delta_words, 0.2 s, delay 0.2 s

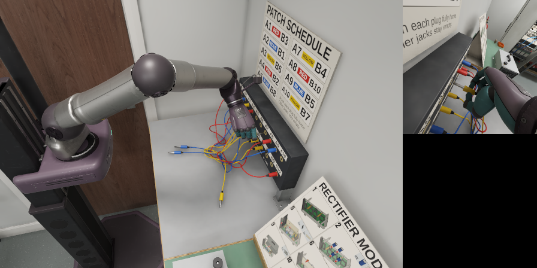R 177 644 658, 30 95 0, 18 -6 -98, 2, tips 18 34 107, 19 57 107, 7 45 62, -10 43 55, -22 42 50. Base. Camera 836, -1 69 73, 100 1 0

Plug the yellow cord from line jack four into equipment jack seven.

R right 15 away 3 tipaway 0 close 2t501507497i502493496m500500500r500500500l500500500 B500500500
